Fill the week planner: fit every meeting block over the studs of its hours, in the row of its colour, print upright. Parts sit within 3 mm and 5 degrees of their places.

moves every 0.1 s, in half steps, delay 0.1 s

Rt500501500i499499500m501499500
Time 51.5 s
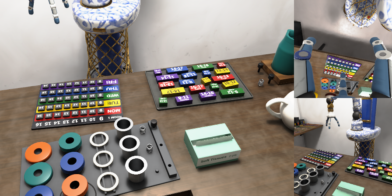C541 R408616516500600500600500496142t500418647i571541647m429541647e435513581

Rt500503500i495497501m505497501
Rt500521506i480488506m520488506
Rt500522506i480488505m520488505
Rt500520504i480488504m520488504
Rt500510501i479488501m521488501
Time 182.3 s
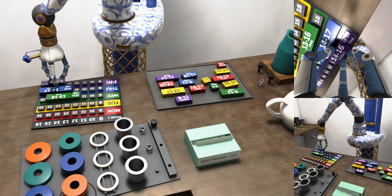C541 R414663469500600490486510599030t500468647i516510647m484510647e472545489

R500502500
hold
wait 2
Rt500494500i506503500m494503500
Rt500490499i506504499m494504499
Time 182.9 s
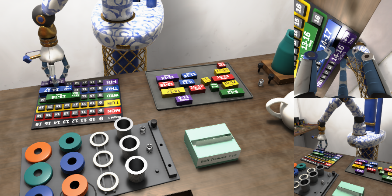C541 R414664469500600490486510599030t500468647i516510647m484510647e472546489

Rt500488499
Rt500488500i503502500m497502500
R501500498t500490502i499499501m501499501
Rt500493504
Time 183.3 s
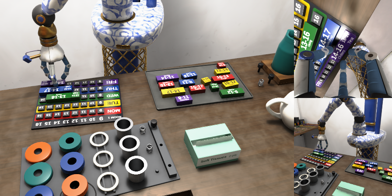C541 R414664469500600490486510599042t500463645i521513646m478513646e472546489

Rt500498504
Rt500500504m502499500
Rt500501503
Rt500500501i499500500
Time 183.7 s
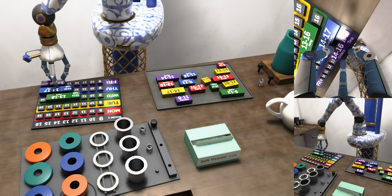C541 R414663469500599490486510599039t500464648i520512647m480512647e472545490

Rt500498499
Rt500494497
R501498498t500493497
R501486498t500493496
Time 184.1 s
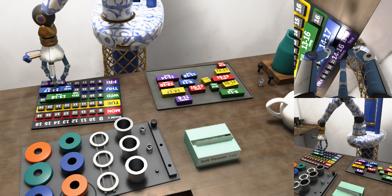C541 R415664469500600490486510599036t500466648i519512647m481512647e472545489

R501474498t500494498
R506464499500496500500t500499500
R518460499500490500500t500503502i501500500m499500500
R551468497500474500500t500504502
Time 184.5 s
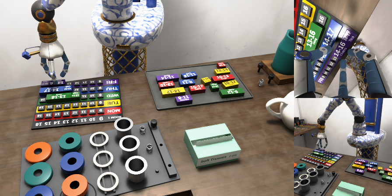C541 R415659469500599490485510598041t500459644i519512647m481512647e474542492

R586482494503454500500t500504501
R616492491503438500500e558474540
R633498489503432500500
R638500489503428500500
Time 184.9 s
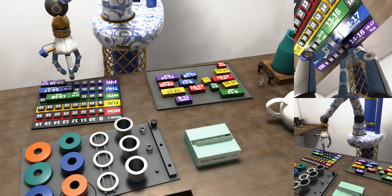C541 R433654467503600491454509588039t500464646i520512647m480512647e484536500

R637500490503428500500
R637500490500428500500
R638498489500428500500
R638498489501426498500
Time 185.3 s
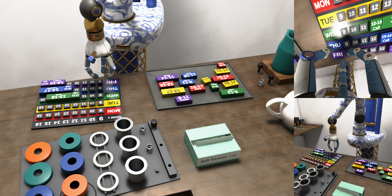C541 R464654464505600495414507551038t500464646i520512647m480512647e495531510

R638500489501428498500
R638500489500428500500e550512521
R637500490500428500500
R638500489500428500500
